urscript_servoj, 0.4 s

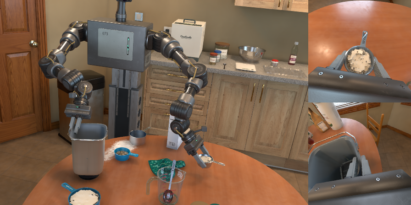R joints 69 3 -77 67 -37 -57 -74, 738 31 205, 78 10 -62, 13 -99 0, 12. L joints 72 45 -102 63 -69 -45 9, 571 614 78, 16 69 -71, 97 -23 0, 73. Torso joints 780. Camera 1870 606 868, -91 -18 -38, -23 97 8
servoj([1.2101, 0.0443, -1.3488, 1.1720, -0.6478, -0.9970, -1.2846]) # right
rq_move(226) # right
servoj([1.2611, 0.7900, -1.7844, 1.1070, -1.1963, -0.7855, 0.1558]) # left
rq_move(86) # left
set_torso([0.780])

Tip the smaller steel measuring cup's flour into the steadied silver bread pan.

servoj([1.2111, 0.0457, -1.3510, 1.1745, -0.6501, -0.9973, -1.2874]) # right
rq_move(255) # right
servoj([1.3247, 0.8244, -1.7796, 1.3743, -1.2628, -0.8671, 0.1503]) # left
rq_move(109) # left
